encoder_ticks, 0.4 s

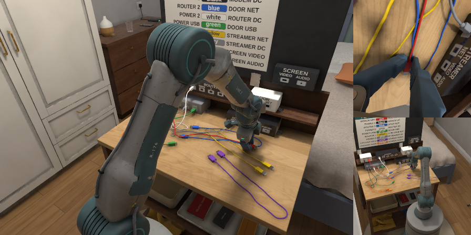R joints 22 29 108 9 22 68, 602 -215 16, 36 -9 -93, 92 -11 37, 14. Torso joints 22. Base. Camera -169 -275 645, 74 37 -56, 41 -91 -5
2298,2374,3274,2145,2299,2824,14,22,0,0,2048

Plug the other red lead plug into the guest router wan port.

2297,2352,3264,2134,2330,2836,9,22,0,0,2048
